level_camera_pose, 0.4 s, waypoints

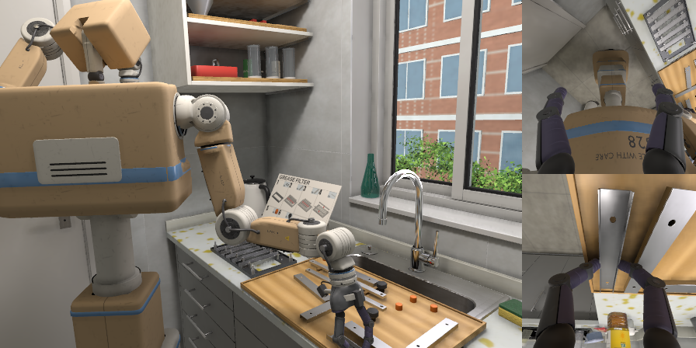R 194 521 690, 16 96 -25, 83 0 56, 24, tips 0 -20 145, 0 20 146. L -427 48 1180, 0 100 0, 100 0 0, 126, tips 0 75 146, 0 -74 147. Base. Camera 552, -1 17 99, 100 4 0
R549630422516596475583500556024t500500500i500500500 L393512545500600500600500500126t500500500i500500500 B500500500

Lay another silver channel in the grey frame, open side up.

R549622429516595475578503562010t500509497i500483494
